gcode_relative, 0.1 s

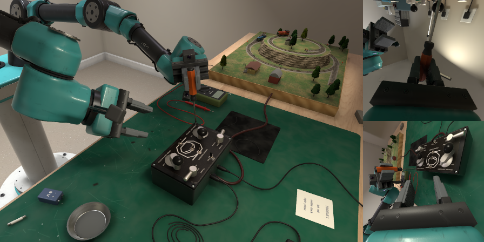R 926 -160 149, 56 66 -50, 25 -71 -66, 44. L 962 1 186, 52 -86 0, 85 51 15, 17. Camera 1196 -489 465, -37 71 -60, 87 49 4

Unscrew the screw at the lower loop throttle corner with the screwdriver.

T1 G91 G1 X0.0 Y-0.1 Z0.0
T2 G91 G1 X0.7 Y0.1 Z0.1 A-0.9 B0.4 C4.6 S0.0
